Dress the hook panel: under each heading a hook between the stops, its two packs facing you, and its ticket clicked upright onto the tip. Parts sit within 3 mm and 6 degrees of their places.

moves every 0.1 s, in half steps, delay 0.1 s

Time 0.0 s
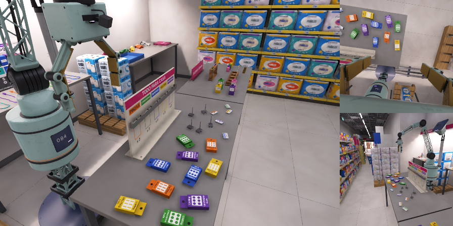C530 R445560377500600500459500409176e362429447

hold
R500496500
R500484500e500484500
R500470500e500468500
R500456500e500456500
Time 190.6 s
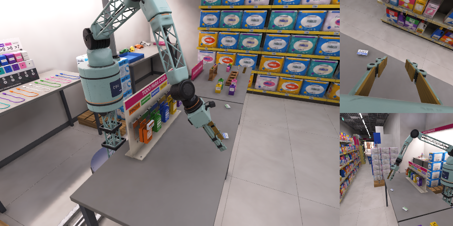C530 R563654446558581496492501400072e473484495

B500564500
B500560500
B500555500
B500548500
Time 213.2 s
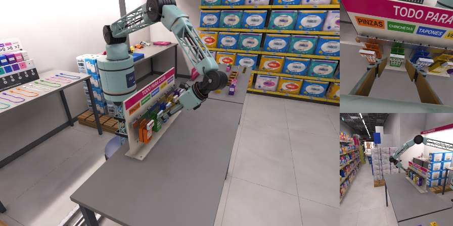C530 R492631473433568530541500591072e489507524

R571448467485494487500
R593440456480490480500
R606442453476488478500
R598446457478490479500
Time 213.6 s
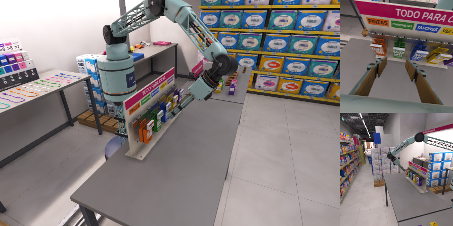C530 R510619464441579517535507593072e492498530

R584458462481492482500
R553474474488494486500
R528486486491496491500
R512496494
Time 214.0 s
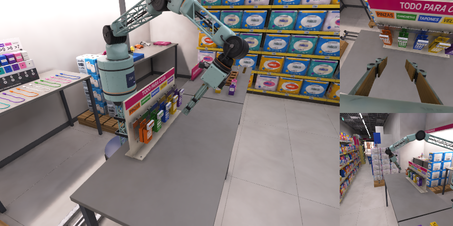C530 R522613459447585507533512594072e494495533

hold
hold
hold
R499496504504494501503
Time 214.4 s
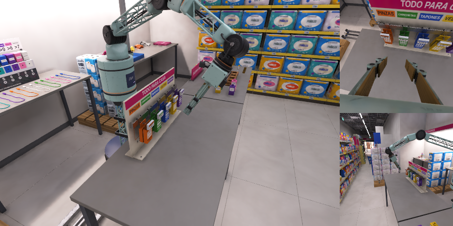C530 R523613459448585506532513594072e495494534

R499496512510488500503
R499500522521472498503
R499506532533456499500
R499514542542448501500
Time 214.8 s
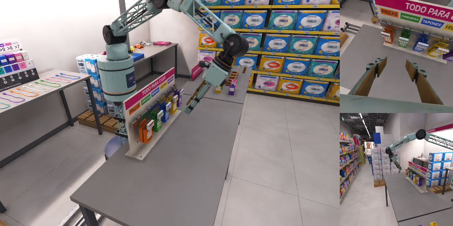C530 R523613463447585508513499599075e495492535

R500520547544446500500
R499524549547446500500
R499524549547446500500
R499526549547448500500
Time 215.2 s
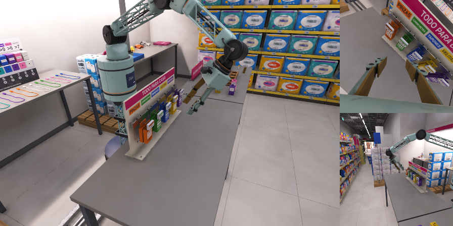C530 R523616472444582513478471593075e497493537

R500526552548448498500
R498528553550450496500
R500530552551450498500
R498530550551450498500
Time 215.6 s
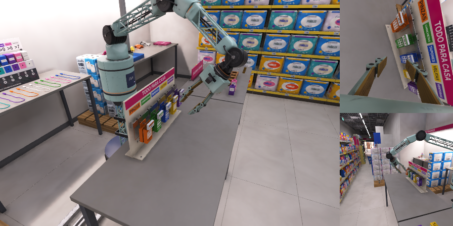C530 R523622483439578518446444563075e501496539

R498530553552452496500
R498528553552454493500
R497530552552454493500
R497530552555454493500
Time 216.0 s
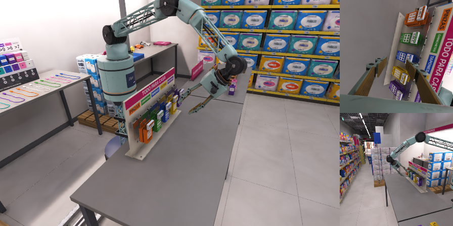C530 R522628493435572523429431515075e505501541

R498532553555454493500
R498532550555456493500
R497530552556456491500
R495530548556458491500
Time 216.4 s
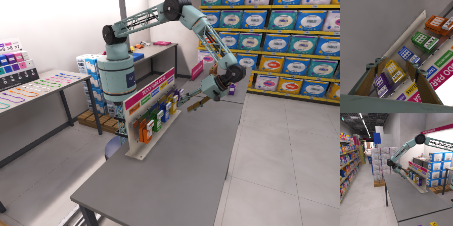C530 R522636506429565527431442457075e511509544

R495530548557460489500
R492532549557460489500
R492530546557462489500
R491526540555466488500
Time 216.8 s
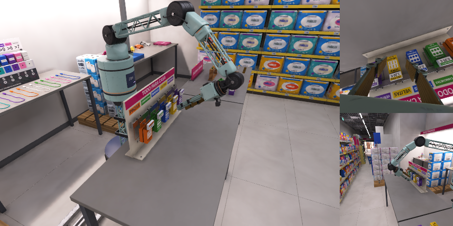C530 R520642515425559531444469423075e514514546

R489524532550472489500
R489518522535480493500
R492510511520490497500
R496504505508498499500
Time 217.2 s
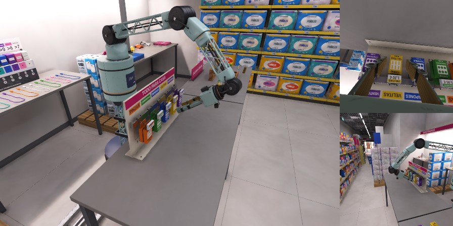C530 R518646521423554534459498409075e517519547

R497502500503500500500
hold
hold
R489508505498502503500
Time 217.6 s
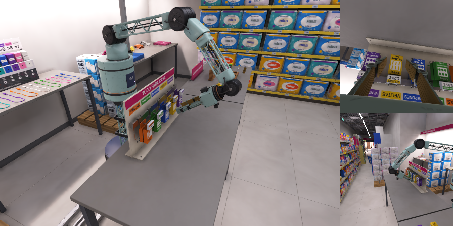C530 R518646521423553534460500409075e517520546

R477516508496504505500
R473520510
R473518510
R475516511
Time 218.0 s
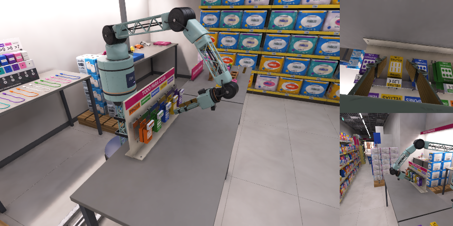C530 R513650523422552535458498409075e516521545

R479514509
R484510505
R489506505
hold
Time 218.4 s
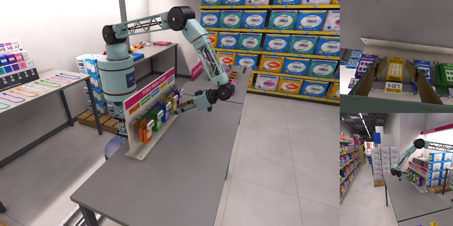C530 R509652525422552535458498409075e515520545

R499500502
R500500500
hold
R500500500499500502478
hold
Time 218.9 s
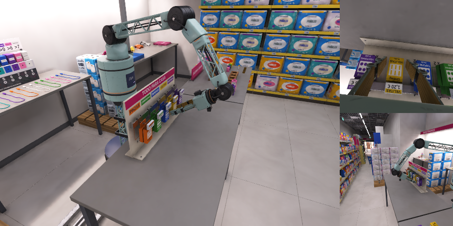C530 R509652525422552535458498409075e515519545

R500500500500500500500
hold
hold
hold
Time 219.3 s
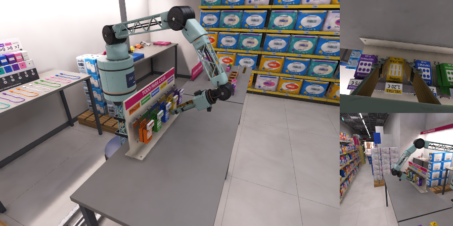C530 R509652525422552535458498409054e515519545

hold
R500498500
R500496500
R498496503501498498500
R495498506504498495500
R495498506
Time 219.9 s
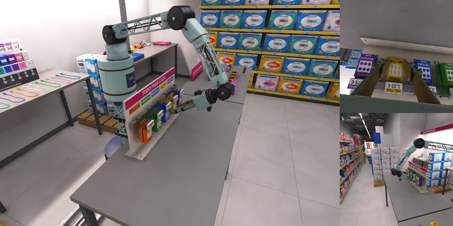C530 R509652525422552535458498409054e515519545

hold
R500502500
R500504500
hold
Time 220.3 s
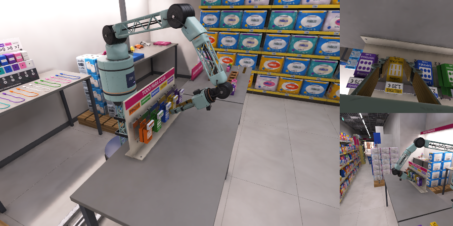C530 R508652526423553535459500409054e515517545

hold
hold
R501500498500500500520
hold
R500500500
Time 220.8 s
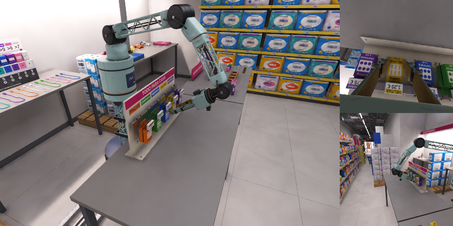C530 R508652526423553535459500409055e515517545

hold
hold
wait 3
R507494497498498499500
R519488491496498495500
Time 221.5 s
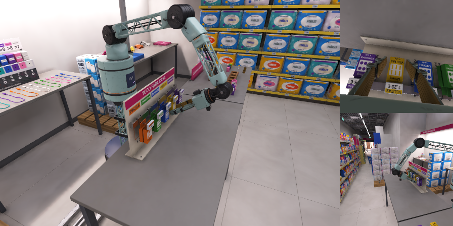C530 R508652526423553535459500409074e515517545

R547470480491498489500
R572454466487496481500
R594442459482494474500
R602438455480494470500
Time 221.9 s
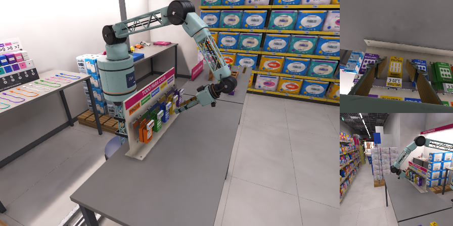C530 R519645521428562529461497408074e515507550

R597442459482494474500
R580452464485494477500
R554470477489496485500
R527484487494498491500
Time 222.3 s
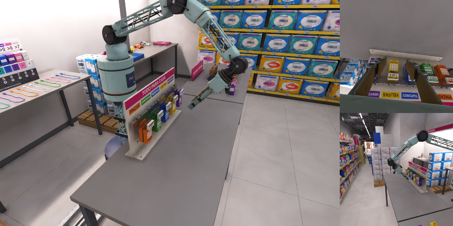C530 R538634513439577518464493407074e515497555

R512496494
hold
hold
hold
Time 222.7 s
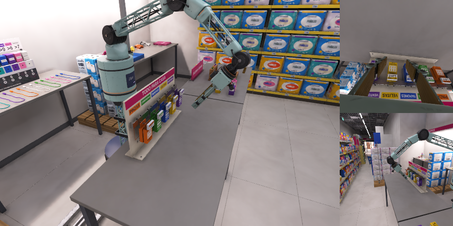C530 R540632511440579517464492407074e515496555

hold
hold
hold
hold
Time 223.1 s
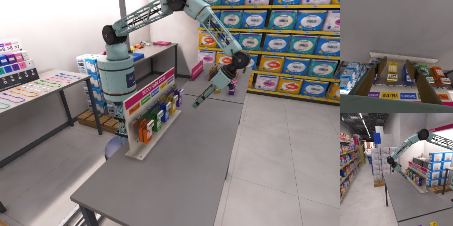C530 R540632511440579517464492407074e515496555

hold
hold
hold
hold
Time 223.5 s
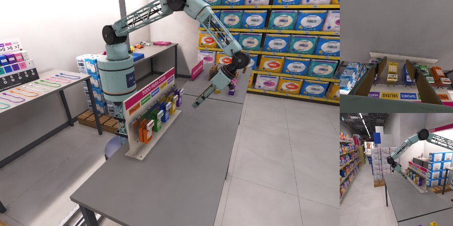C530 R540632511440579517464492407074e515496555

done
